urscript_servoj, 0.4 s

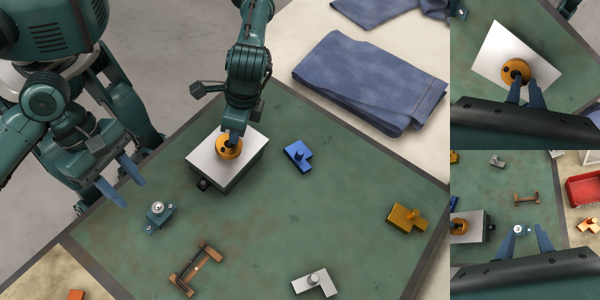R joints 60 41 -40 129 -126 108 53, 461 -176 153, 58 7 -81, 12 -99 0, 40. L joints 87 22 -78 84 86 -101 84, 507 80 93, 1 0 -100, -39 92 -1, 17. Torso joints 332. Base. Camera 739 -323 746, -29 46 -84, 78 62 7
servoj([1.0396, 0.7237, -0.7030, 2.2434, -2.2054, 1.8829, 0.9303]) # right
rq_move(163) # right
servoj([1.5190, 0.3870, -1.3538, 1.4593, 1.4954, -1.7553, 1.4635]) # left
rq_move(216) # left
set_torso([0.332])
set_base([0.000, 0.000, 0.0000])

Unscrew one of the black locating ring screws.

servoj([1.0314, 0.7270, -0.7056, 2.2460, -2.2115, 1.8761, 0.9302]) # right
servoj([1.5185, 0.3877, -1.3620, 1.4637, 1.4920, -1.7481, 0.4905]) # left
set_torso([0.335])
set_base([0.000, 0.000, -0.0001])
